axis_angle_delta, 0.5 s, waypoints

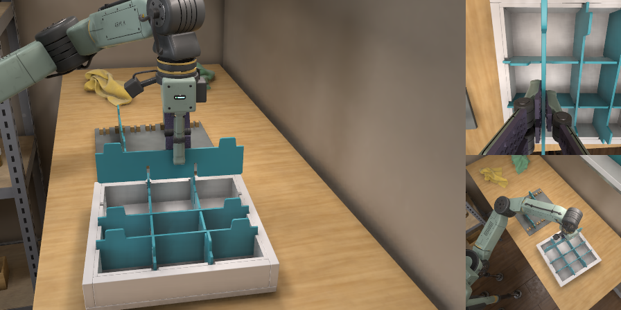R 659 -287 1003, 0 0 -100, -34 -94 0, 3. Camera 348 -967 1379, 47 76 -45, 86 -51 4

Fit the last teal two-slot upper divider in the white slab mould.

position: 0.0 0.1 -4.0; rotation: 0.53 0.85 -0.01 2.0; gripper: 0.0
